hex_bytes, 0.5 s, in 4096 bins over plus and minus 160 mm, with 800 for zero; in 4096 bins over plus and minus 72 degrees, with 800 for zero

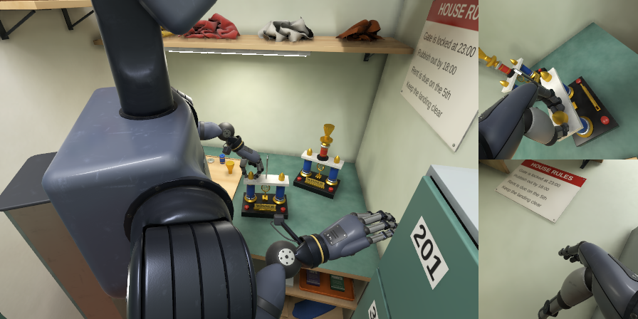R 293 464 378, 81 54 22, 52 -84 14, 96, tips 15 -12 123, 21 106 124, 4 106 125, -13 107 122, -28 104 102. L 42 634 835, -1 100 -1, -100 -1 9, 22, tips 16 -28 124, 24 -65 125, 7 -66 125, -10 -43 56, -22 -42 50. Base. Camera 1602, -1 55 83, 100 1 0

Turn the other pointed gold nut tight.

8008008008008008000008008008008008008008008008008008008008008008007F28068028087F91B5C2580180F80280080080080080080080281081B800800810800800800
